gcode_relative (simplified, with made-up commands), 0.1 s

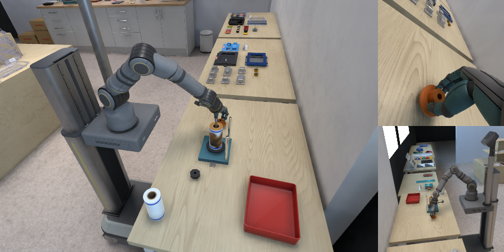R 502 171 35, 0 0 -100, 54 84 0, 26, tips 13 19 105, 17 57 105, 3 57 105. Base. Camera 590 -702 708, -22 75 -63, 97 23 -6

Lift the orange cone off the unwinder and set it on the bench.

G91 G1 X0.0 Y0.0 Z0.0 A0.0 B0.0 C0.0 S33.3
M100 (thumb) 0.0 -3.3 0.0
M100 (index) 0.0 4.4 0.0
M100 (middle) 0.1 5.1 0.1
